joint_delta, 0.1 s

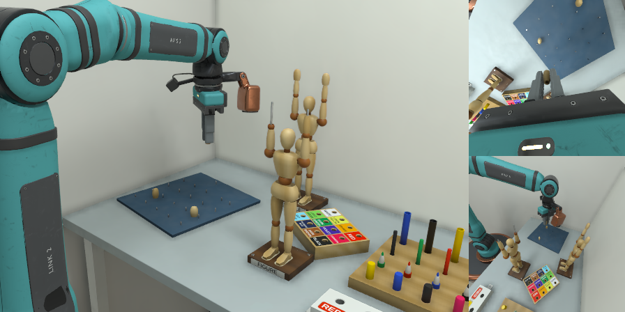R joints -16 -3 102 0 80 45, 603 154 216, 0 0 -100, 49 87 0, 13. Camera -200 -627 577, 71 61 -34, 66 -75 2

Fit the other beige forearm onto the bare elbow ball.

R543478482499541455487
